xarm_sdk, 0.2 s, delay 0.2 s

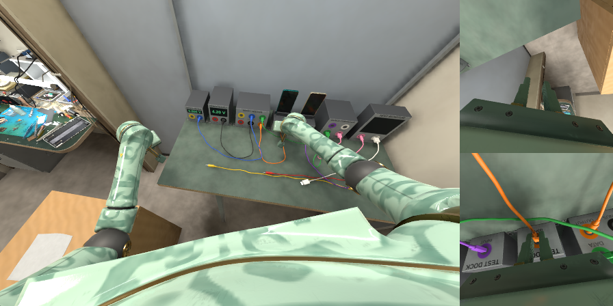R 597 -381 47, 58 -20 -79, 33 94 0, 12. L 531 254 125, 43 25 -87, -51 86 -1, 26. Base. Head -11 57. Camera 108 -14 653, 54 -10 -84, -19 -98 0
right.set_servo_cartesian([597.0, -381.3, 46.6, 179.8, 37.8, 160.6])
right.set_gripper_position(91)
left.set_servo_cartesian([531.4, 253.7, 124.9, -179.2, 29.9, -149.0])
left.set_gripper_position(199)
base.move(0.0, 0.0, 0.0)
head.move(-10.9, 56.6)

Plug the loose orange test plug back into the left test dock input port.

right.set_servo_cartesian([595.8, -380.0, 47.0, 179.9, 37.7, 160.6])
right.set_gripper_position(199)
left.set_servo_cartesian([531.1, 253.8, 125.0, -179.2, 30.0, -149.0])
base.move(-0.3, 0.1, 0.0)
